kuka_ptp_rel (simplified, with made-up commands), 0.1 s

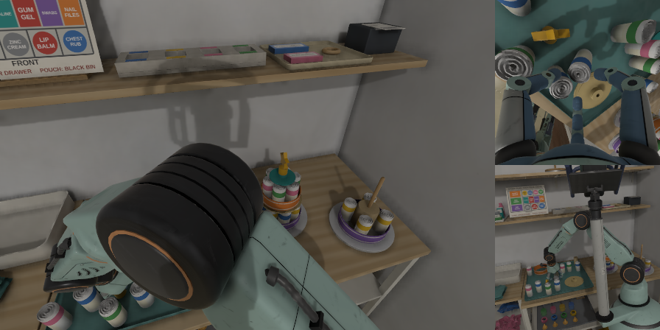R joints -46 35 97 -42 41 143, 442 346 114, 37 -13 -92, 37 -89 28, 58, tips 0 -37 146, 32 18 146, -32 19 147. Torso joints 287. Base. Camera 52 178 730, 72 -29 -63, -37 -93 0

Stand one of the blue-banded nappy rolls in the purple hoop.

PTP_REL {A1 0.19, A2 0.52, A3 -0.43, A4 0.00, A5 0.13, A6 -0.74}
GRIP(58.4)
